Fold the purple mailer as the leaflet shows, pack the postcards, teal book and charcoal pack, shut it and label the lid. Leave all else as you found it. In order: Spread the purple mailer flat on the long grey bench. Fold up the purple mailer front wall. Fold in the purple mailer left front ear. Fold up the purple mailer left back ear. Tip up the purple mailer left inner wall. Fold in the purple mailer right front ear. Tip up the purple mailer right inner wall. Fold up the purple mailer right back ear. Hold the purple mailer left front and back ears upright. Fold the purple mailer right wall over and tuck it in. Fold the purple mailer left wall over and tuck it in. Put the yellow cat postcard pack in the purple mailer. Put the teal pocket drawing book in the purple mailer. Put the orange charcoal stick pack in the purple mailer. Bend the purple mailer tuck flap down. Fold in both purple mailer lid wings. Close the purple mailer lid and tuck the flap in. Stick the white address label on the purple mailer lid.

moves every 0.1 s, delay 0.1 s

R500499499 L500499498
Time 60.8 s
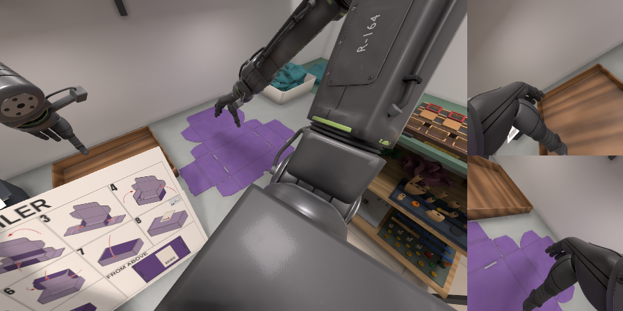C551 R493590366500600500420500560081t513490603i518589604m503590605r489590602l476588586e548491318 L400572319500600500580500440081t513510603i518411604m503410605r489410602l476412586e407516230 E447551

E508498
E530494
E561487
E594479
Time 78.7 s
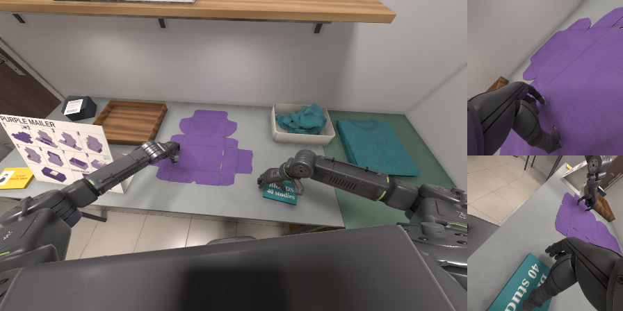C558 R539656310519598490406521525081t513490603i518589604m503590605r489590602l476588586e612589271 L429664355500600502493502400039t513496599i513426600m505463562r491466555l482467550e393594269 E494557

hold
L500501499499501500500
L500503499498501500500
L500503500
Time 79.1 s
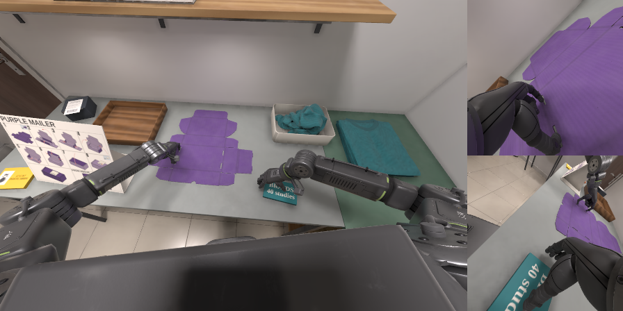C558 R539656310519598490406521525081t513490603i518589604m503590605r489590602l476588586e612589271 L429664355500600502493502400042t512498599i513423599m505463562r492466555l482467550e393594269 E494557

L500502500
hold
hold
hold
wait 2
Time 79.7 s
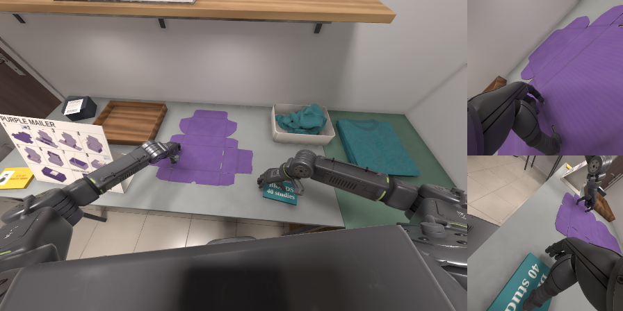C558 R539656310519598490406521525081t513490603i518589604m503590605r489590602l476588586e612589271 L429665355500600500492500400042t512498599i513423599m505463562r492466555l482467550e394594270 E494557

L500501499
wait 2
R501505499 L499502499499500500500t501499500
R501509499 L499503499498500500500
R503511498
R505510498 L500503499
R509507497
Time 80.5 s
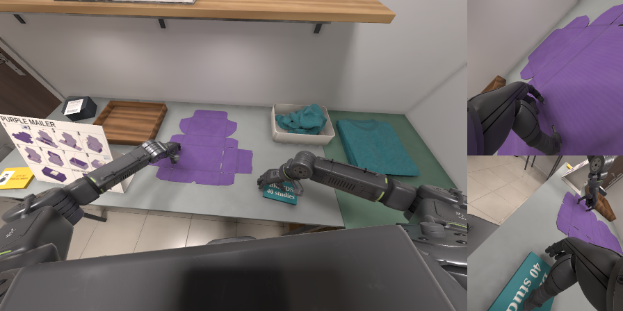C558 R539658310519598490406521525081t513490603i518589604m503590605r489590602l476588586e612589271 L429665356500600499492499400042t513498599i513423599m505463562r492466555l482467550e394594271 E494557

R513504496
R520501494
R526500493 L501503498i500500501
R531499491 L508503493
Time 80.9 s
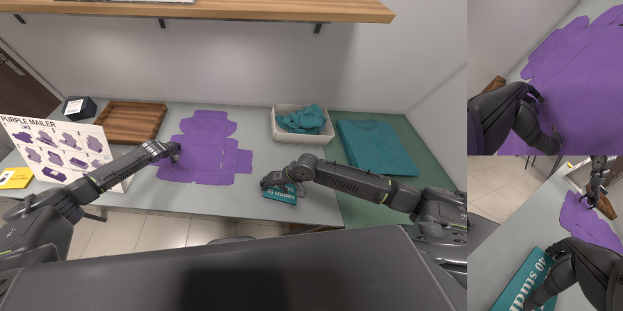C558 R543660309519598490406521525081t513490603i518589604m503590605r489590602l476588586e614588270 L429665356500600499492499400042t513498599i513423599m505463562r492466555l482467550e394594271 E494557

R533500491 L517503488499498500500t500501500
R534499490 L524503482
R535500490 L528503480499498500500
R535500490m500499500 L530503479499498500500i501504502
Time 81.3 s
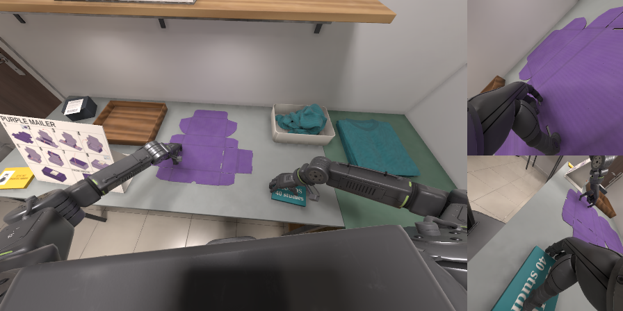C558 R553660307519598490406521525081t513490603i518589604m503590605r489590602l476588586e619580265 L433665353500600499493499400043t512498599i511421599m505463562r492466555l482467550e394595269 E494557

R535500490 L530503478499498500500i502504502
R535499490 L530503478499498500500i502506502
R535499490 L529503478499498500500i503507501
R535499490 L529504478499497500500i503508501e508510498
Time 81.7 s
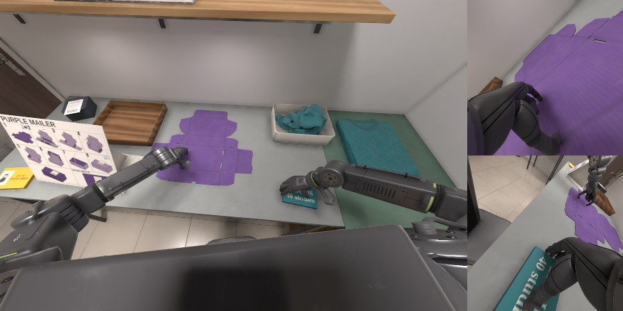C558 R563660304519598490405521525081t513490603i518589604m503590605r489590602l476588586e623572262 L441665347500600500496500400045t513498599i511419600m505463562r492466555l482467550e396598267 E494557

R535500490 L530504478i503508501
R535500490m500498501 L530503478498498500500
R531497491 L530503478498498499500t501500500i503507500
R511484497 L529504478498498499500i503507500
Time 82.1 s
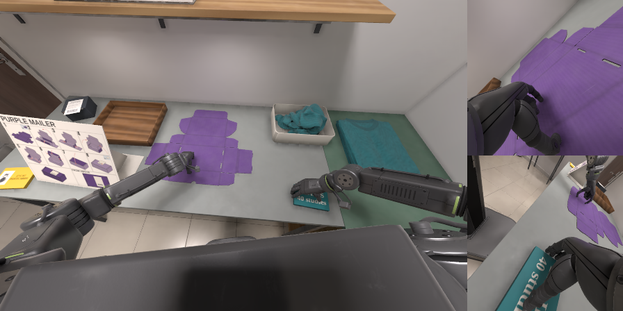C558 R574659301519598490405521525081t513490603i518589604m503590605r489590602l476588586e625564259 L450665341500600500499500400043t512498599i512422600m505463562r492466555l482467550e398601266 E494557

R489471503t500502501i500497501m500499500r500497500l500498501 L530504478499498500500
R470464511501499501500t500504501i500495501r500495500l500497502 L529503478499498500500
R460466517501498502500t500505501m500501499r500495500 L529503478499498500500
R454476525502496504500t500504501m500499500r500496500l500497502 L529503479499498500500i501503501
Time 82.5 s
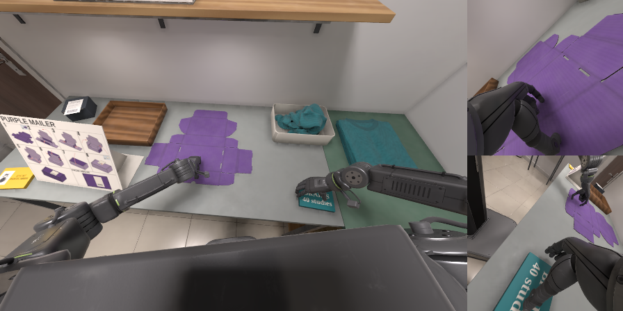C558 R574653301519598490405521525081t513491604i518586605m503589606r490587602l476586587e626559258 L459665335500600500502500400041t512498599i514426599m505463562r492466555l482467550e401605265 E494557

R451487531502494505500t500514503i500494502m500496501 L529503479499497500500i501502501
R449495535503493506500t500502500i500498500m500495500 L530503479
R448498537503493506500 L528503479499498499500i501502501
R447499538503493507500i500502499m500501499 L521503484i500502501
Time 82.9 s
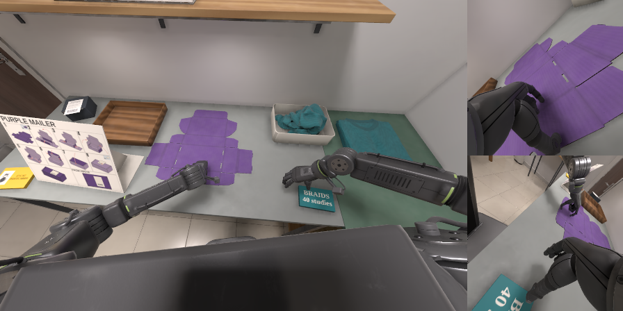C558 R560647310515599493403516520069t513501606i518581606m503586606r490583602l476583588e623570263 L468665330500600500505500400041t513498599i513425600m505463562r492466555l482467550e406609264 E494557

R446499538503492507500t500510501i500496501m500497500 L512503489498499500500
R446499537503492507500t500499500i500501500m500498500 Li501502501
R446499537503492507500
R447499537503493507500 Lt499500500
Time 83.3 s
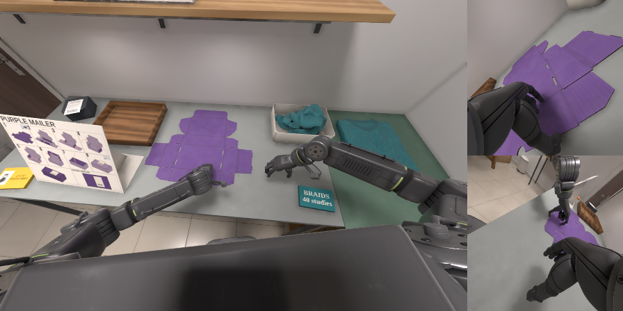C558 R543647322508600496401508512066t513502606i518580606m503583605r490583602l476583588e614585273 L473665326500600500506500400043t513498599i512423600m505463562r492466555l482467550e409612263 E494557

R449500536504493506500
R463499526503495505500 Li502505500
R478499514
L501503498
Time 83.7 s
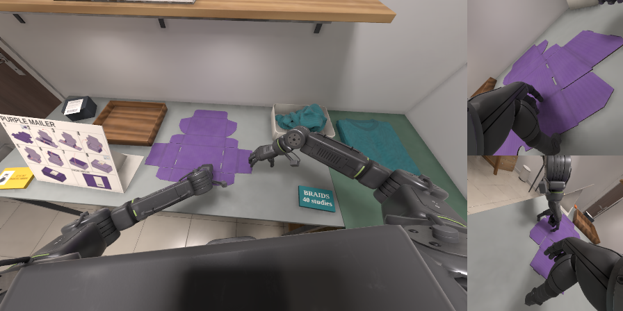C558 R528647334501600499400501505074t513496605i518583606m503583605r490583602l476583588e602594283 L473665326500600499506499400043t512498599i512422600m505463562r492466555l482467550e409612263 E494557

Li502505501e500498503
hold
L501503498i502506501
hold
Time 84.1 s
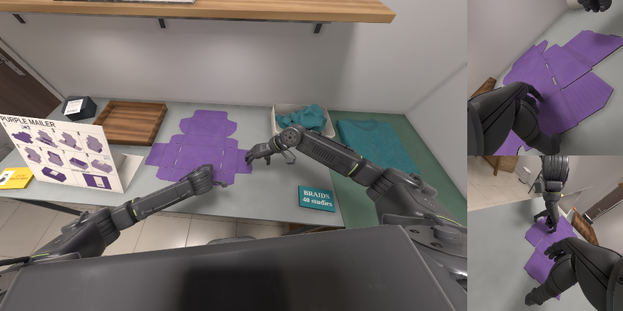C558 R525647335500600500400500504074t513496605i518583606m503583605r490583602l476583588e600594284 L473665326500600499506499400043t512498599i512423599m505463562r492466555l482467550e409611264 E494557

hold
hold
R501500499
hold
Li502506502
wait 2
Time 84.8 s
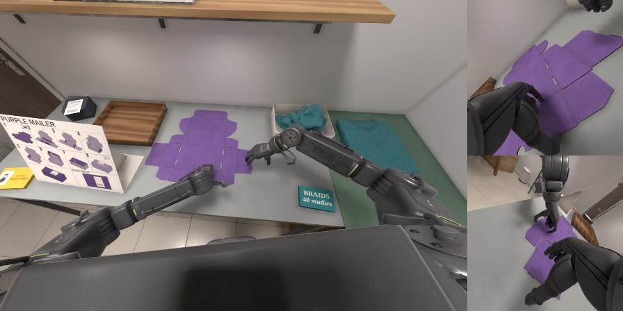C558 R525647335500600500400500504074t513496605i518583606m503583605r490583602l476583588e600594284 L473665326500600499506499400042t512498599i513423600m505463562r492466555l482467550e409611264 E494557

R500500500m500499500
Rt500498500i498502500m500488498r500493500l500499501
Rt500496499i497504499m500466486r500471494l502483504
Rt500494499i496505499m501460470r501454475l505459495
Rm502469462r502460461l506452473 Li502505500
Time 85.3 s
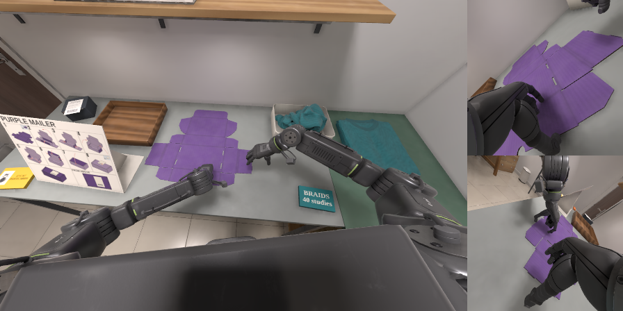C558 R525648335500600500400500504066t512494604i516586605m503559598r490564600l478573592e600594284 L473665326500600500506500400042t512498599i513423600m505463562r492466555l482467550e409611264 E494557

Ri498502499m502486472r502479461l503469458
Rr500496477
Rt500499500m500499495r500500491l500501487
Rl501500498
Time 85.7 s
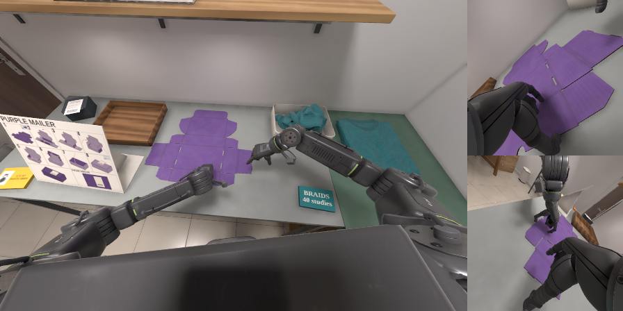C558 R525648335500600500400500504059t513490603i513586605m505537564r491534557l482532553e600594284 L473665326500600499506499400042t512498599i513423599m505463562r492466555l482467550e409611264 E494557

Rr501500499l501500498
hold
R500501502500504499500t500505501i499496500r500500499l500501497 L497496501t500503505i502501508
R499504508499511499500t500507501 L490484506t500505506i502499508
R498507513498518499500t500509502i500495501m500500499r500500499l500500499 L476480515498500499500t501504505i503499506
R497510517497523499500t500502500i500502499m500500499 L462482527497500498500t502502502i501498501
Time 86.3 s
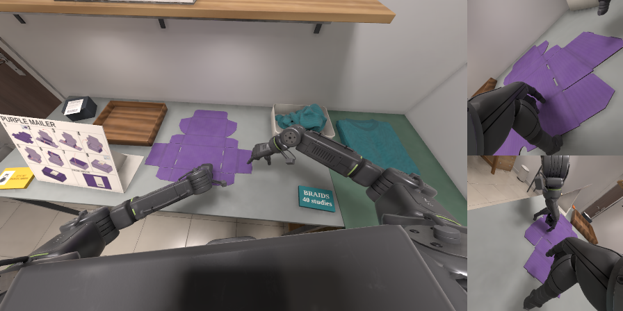C558 R525648336501600500400501508053t513494604i512581606m505537563r492534556l482533550e600595285 L472663326500600499506499400046t512501603i514423606m505463562r492466555l482467550e408611264 E494557

R496510518497525499500t500505501i501500500 L451487534t500501500i498497499
R495510518498525499500t500511501i500495501m500500498r500500498l500500498 L445492537497499498500i498496499e474474507
R495509518498525498500t500501500i500505499m500500501r500500501l501500500 L442493539498499498500i498496499
R495509519498525498500t500503501i500501500m501500500r500500499l500500499 L442494540498499498500
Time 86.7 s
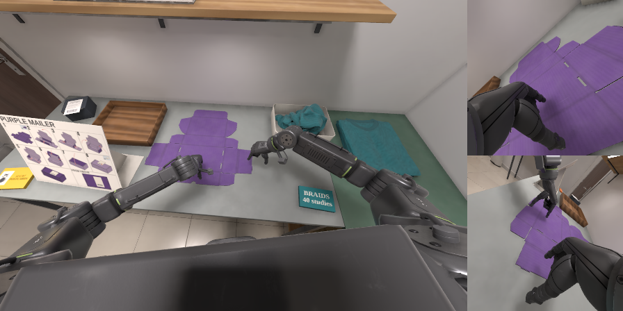C558 R525651341501600496405502533043t513501605i513576607m505537561r492534555l482533550e597597284 L459659335502600496506496400049t513504605i513421607m505463562r492466555l482467550e401604265 E494557

R494509519497525499500t500492499i500507498m500500501r500500501l500500501 L442495541498499498500
R494510519497525499500 L442495540498499498500
R493510520498525499500t500495499 L442495540498499498500
R493510520498526498500 L441494540498499498500
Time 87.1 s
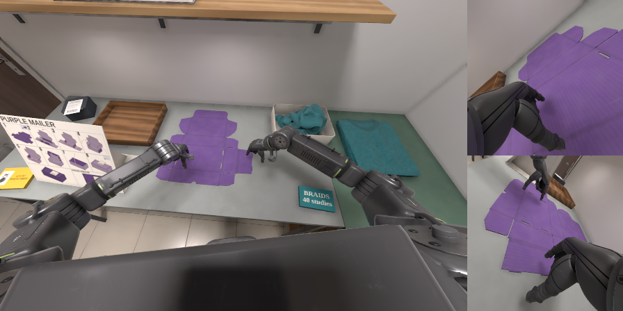C558 R523654347501600492418506557047t513498605i513579607m505537562r492534555l482533550e593600285 L441658348504600493507493401051t512504604i513417606m505463562r492466555l482467550e396597268 E494557

R492509520498526498500 L441495540498499498500
R492510520498525498500 L442495540498499498500
R491509521498525498500 L447501536498499498500
R491509521498525499500 L456512530
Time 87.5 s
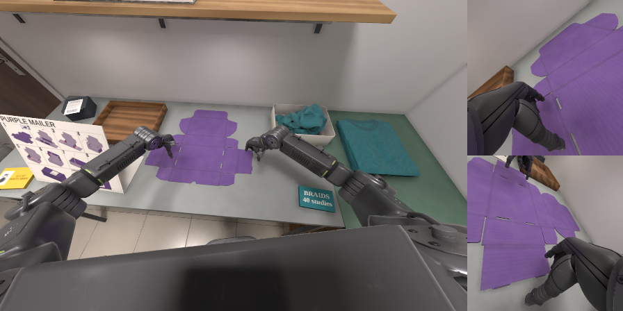C558 R521658354501599489437509577049t513496605i513579607m505537562r492534555l482533550e587604287 L423657361507599490507489401051t512504604i513417606m505463562r492466555l482467550e395592273 E494557

R492510518498521499500 L470520520499499499500
R495511511499514499500 L483521511500499500500
R498510505 L493515504
hold
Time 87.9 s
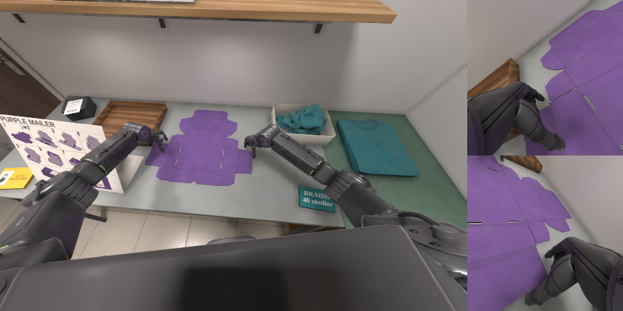C558 R518661360499599486456512589049t513496605i513579607m505537562r492534555l482533550e579607289 L411661369509599488508487401051t512504604i513417606m505463562r492466555l482467550e401592279 E494557

L501504499
L501501499
Li500500499
Li500501499
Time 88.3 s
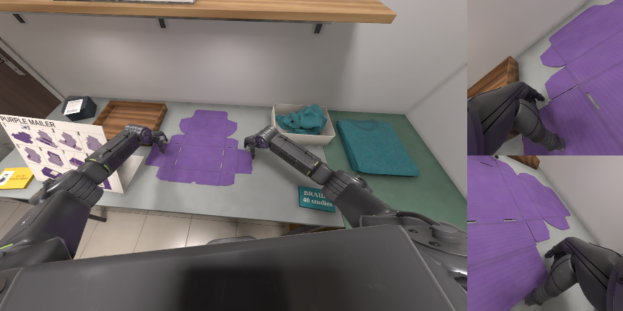C558 R518663360499599487459512590049t513496605i513579607m505537562r492534555l482533550e577607289 L411663369508599489508488401051t512504604i513417606m505463562r492466555l482467550e402592281 E494557

Li500500499
R500500496 L502500497i500499498
R500501489 L505500494
R505501485e511500494 L508500491i500498497
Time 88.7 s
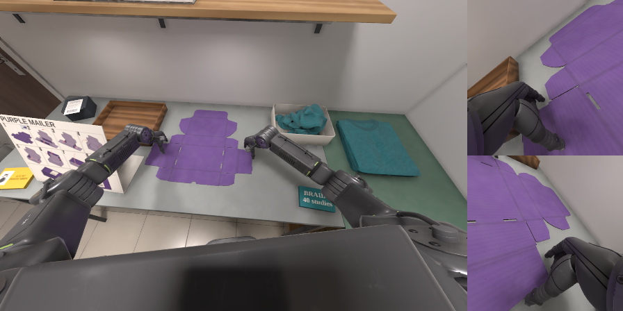C558 R518663360499599487459512590049t513496605i513580607m505537562r492534555l482533550e578607289 L411663369508599489508488401051t512504604i512418606m505463562r492466555l482467550e402592280 E494557

R512501484500499500500 L510501490i501499498
R520500486500498500500 L514500488
R525500487500497500500i500503499 L518500485500499500500i500500501e493501492
R527500487i500503498 L523499481500498500500
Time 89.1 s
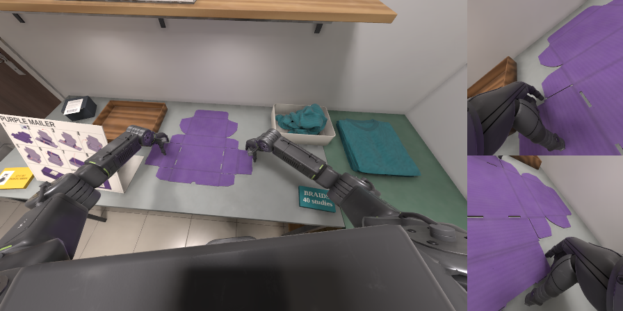C558 R521663356499599487458512590050t513496605i513580606m505537562r492534555l482533550e582607286 L414663367508599489509488401052t512504604i513416603m505463562r492466555l482467550e401593278 E494557

R527500487500497500500i500503498 L526499479500498500500i500502502
R527500488i500504497 L527500478500497500500i501503502
R527500488499497500500 L527500478i501504502
R528500488i499505496 L527500478499498499500
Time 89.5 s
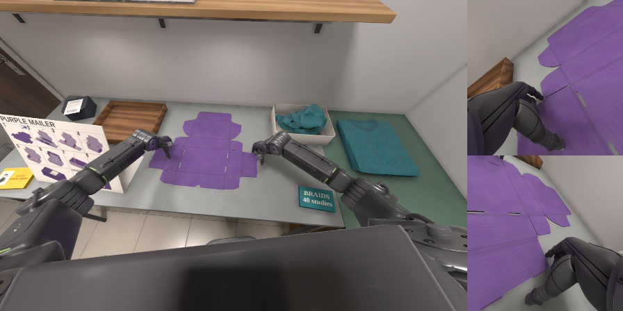C558 R529663352500599487455511589050t513496605i513582606m505537562r492534555l482533550e590605283 L421663361508599490511489401052t512504604i512415604m505463562r492466555l482467550e398594274 E494557

R528499488500497500500 L527500478499498499500i501504501
R527499488i500500501 L528500478499498500500i501504501
R527499488500497500500i500497503 L528501478499497500500
R527499488 L528501478i501504501
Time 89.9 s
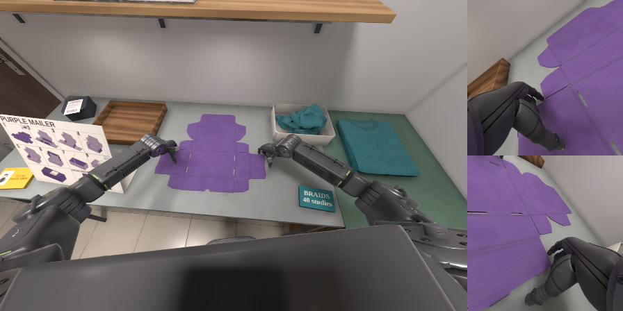C558 R537663349500599487453512587053t513496605i512586603m505537562r492534555l482533550e597602279 L429663355509599490514489402051t512504604i512416605m505463562r492466555l482467550e396596271 E494557

R527500487499497500500 L528501478500498499500
R527500487i500497501 L528501478499498499500
R527500487500497500500 L527501478499498500500
R527500488 L527501478499497500500
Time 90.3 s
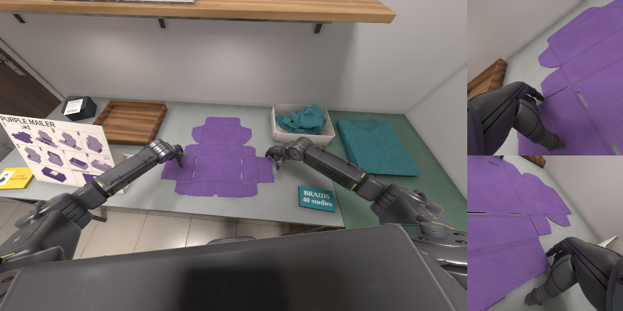C558 R546663345500599486450512586051t512496605i512583605m505537562r492534555l482533550e603599275 L437663349509599490516489402051t512504604i512417605m505463562r492466555l482467550e397599268 E494557

R527499488500497500500 L527501478
R527500488i501499500 L527501478499498500500i501503501e506507497
R527499488500497500500 L527501478499498500500i502503501e506507498
R522500489i500500499 L528501478499498500500
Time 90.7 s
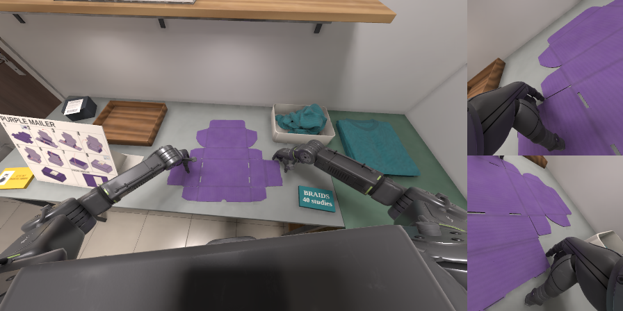C558 R554663342501599487448512585051t512496605i512582606m505537562r492534555l482533550e609594271 L446663342509599490519489403051t512504604i512417605m505463562r492466555l482467550e398601266 E494557

R514499493i500500499 L528501478499498499500
R507499496 L524501481499498499500
Ri500501500
Li500503501
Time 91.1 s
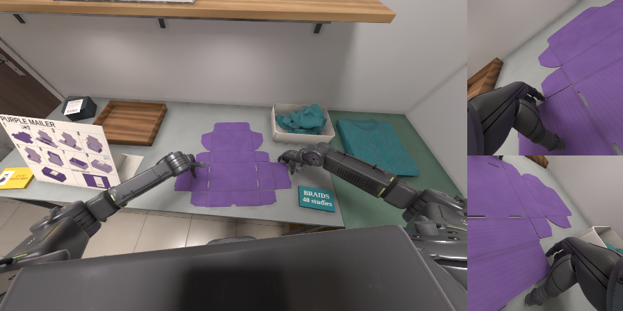C558 R560663340501599487446512584051t513496605i513582605m505537562r492534555l482533550e612591269 L454663336510599491522489403051t512504604i513417606m505463562r492466555l482467550e400604265 E494557

hold
L501501498
hold
hold
R495488500500497500500 L505490494501502500500t501496498i500499500
